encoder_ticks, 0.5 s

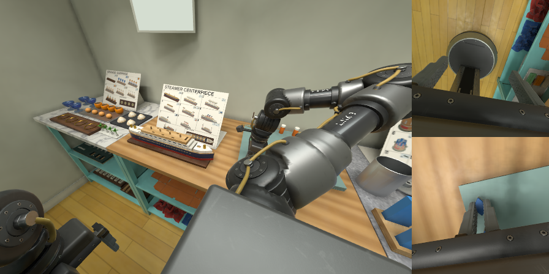R joints 60 135 -76 136 -60 10 87, 126 -578 36, 17 3 -99, 16 -99 0, 13. L joints 124 -3 -91 123 -67 26 -138, 316 -21 127, 0 0 -100, 0 -100 0, 110. Torso joints 597. Base. Head -63 35. Camera 90 -79 490, 37 -73 -58, -89 -45 0
2735,3590,1180,3593,1367,2157,3033,13,3461,2010,1007,3450,1287,2345,473,110,597,0,0,2048,1332,2451

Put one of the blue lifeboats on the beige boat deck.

2692,3589,1303,3587,1333,2230,3085,6,3459,2009,1005,3448,1287,2343,471,110,598,0,0,2048,1332,2451
